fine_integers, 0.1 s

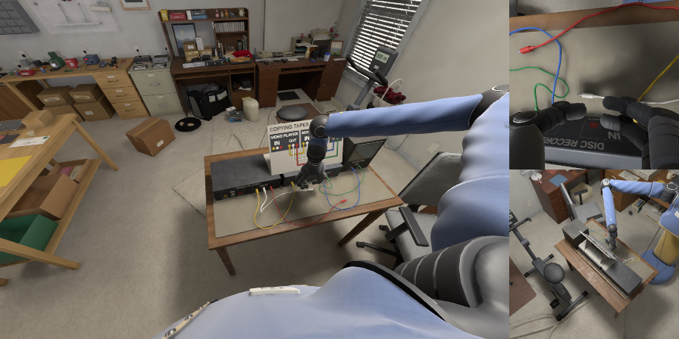R 595 -432 77, 1 -13 -99, 8 99 -13, 22, tips 0 -23 159, 15 22 160, -15 21 160. Base. Camera 132 -26 810, 65 -15 -75, -23 -97 0
59512,-43155,7706,1173,31163,-2075,2218,0,-2311,15868,1517,2199,16012,-1517,2114,15982,0,0,0

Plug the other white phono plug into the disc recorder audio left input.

59278,-45967,6518,1688,31343,-2982,2251,0,-2367,15817,1517,2249,16047,-1517,2103,15989,4,1,3
